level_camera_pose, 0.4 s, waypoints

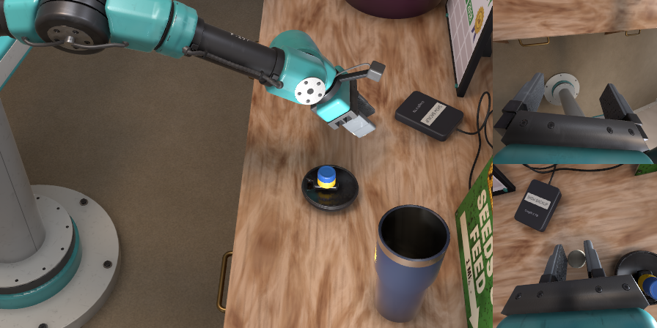R 194 1005 1008, 68 74 -5, -7 1 -100, 31. L -93 814 1327, 19 91 -37, -35 -29 -89, 94. Camera 1837, -1 74 67, 100 2 0
R549751502568574495493501400031 L477703582519591463465471411094

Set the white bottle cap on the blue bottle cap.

R532742486566574490485500401028
